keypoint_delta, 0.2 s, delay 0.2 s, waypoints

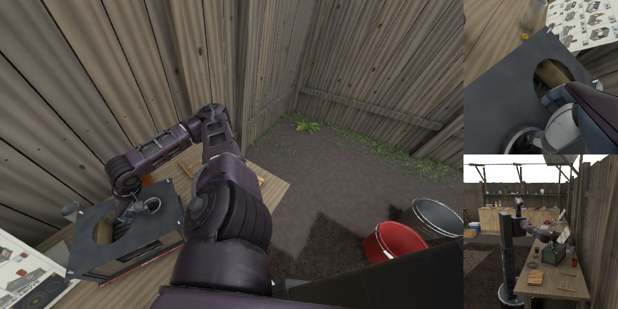R -290 491 208, 25 95 18, -87 30 -39, 21, tips 13 23 104, 21 58 104, 5 55 104, -9 36 47, -18 35 42. Base. Head -85 46. Camera 1373, 0 72 69, 100 0 0

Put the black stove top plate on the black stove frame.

R500500499519494508483506492t500487500i500513500m500513500r501499501l501499501 B500501500 E503500
